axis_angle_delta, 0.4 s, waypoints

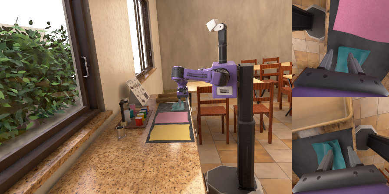R 409 -178 45, 1 0 -100, -99 -17 0, 46. L 377 11 45, 1 0 -100, 99 17 1, 46. Base. Camera 77 1702 543, 34 -91 -23, -94 -33 -10

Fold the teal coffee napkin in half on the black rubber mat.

right position: 0.0 0.0 0.6; rotation: -0.61 0.69 -0.38 0.2
left position: 0.0 0.0 0.5; rotation: 0.77 0.56 -0.31 0.2
base: 0.0 0.0 0.0
